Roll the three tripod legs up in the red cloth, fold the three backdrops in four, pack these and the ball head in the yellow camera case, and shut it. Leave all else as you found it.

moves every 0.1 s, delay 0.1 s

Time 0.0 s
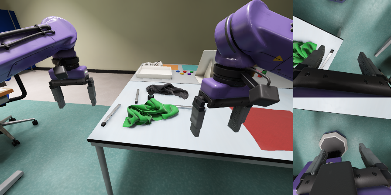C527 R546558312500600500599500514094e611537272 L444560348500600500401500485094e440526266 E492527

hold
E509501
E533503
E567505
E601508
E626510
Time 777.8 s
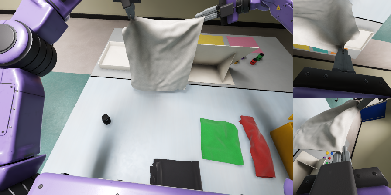C554 R554560388423550541460414531006e607549284 L489561395505590543401500510003e440542308 E506554

hold
hold
hold
hold
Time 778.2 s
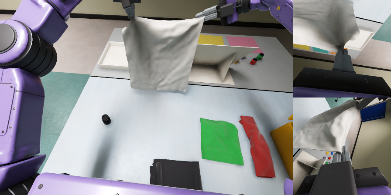C554 R554560388423550541460414531006e607549284 L489561395505590543401500510003e440542308 E506554

hold
hold
hold
hold
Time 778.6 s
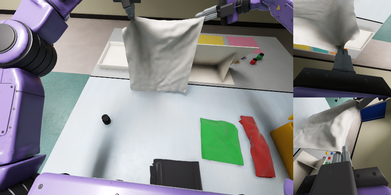C554 R554560388423550541460414531006e607549284 L489561395505590543401500510003e440542308 E506554

hold
hold
hold
hold
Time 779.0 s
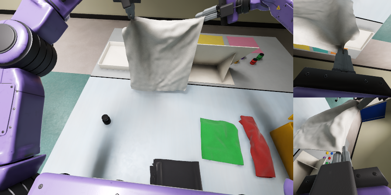C554 R554560388423550541460414531006e607549284 L489561395505590543401500510003e440542308 E506554

hold
hold
hold
hold
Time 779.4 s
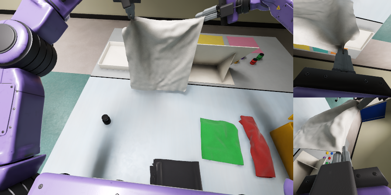C554 R554560388423550541460414531006e607549284 L489561395505590543401500510003e440542308 E506554

hold
hold
hold
hold
hold
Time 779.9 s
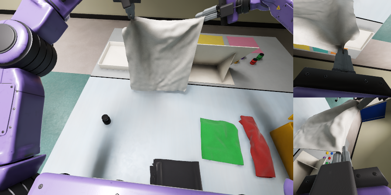C554 R554560388423550541460414531006e607549284 L489561395505590543401500510003e440542308 E506554

hold
hold
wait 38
R500502499 L500502499
R501506498 L499504498
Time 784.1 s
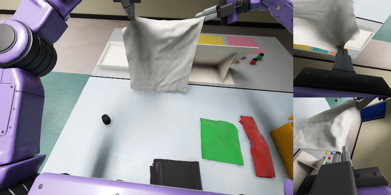C554 R554560388423550541460414531006e607549284 L489561395505590543401500510003e440542308 E506554

R501512496 L498509496e488506501
R501518494 L497514494
R501523490499499500500 L497519491
R500526487 L497523488
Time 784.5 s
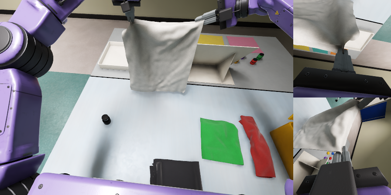C554 R554564387423550541460414531006e609549283 L488564393504590543401500510003e437543308 E506554

R499527483499498500500 L498525483498500500500
R499527480499498500500 L498526480497500500500
R498525477499497499500 L498526477496500500500e477508498
R498525476499497499500 L497525476495500500500
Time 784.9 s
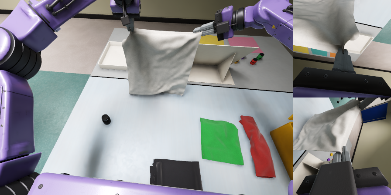C554 R554571382423550539460414531006e614552279 L488571389504590542401500510003e430545307 E506554

R497523475499497499500 L497524475495500500500
R497523474498496499500 L497523475494500500500
R497522473498496499500 L497523474494500501500
R498521473498495499500 L497522473493500501500
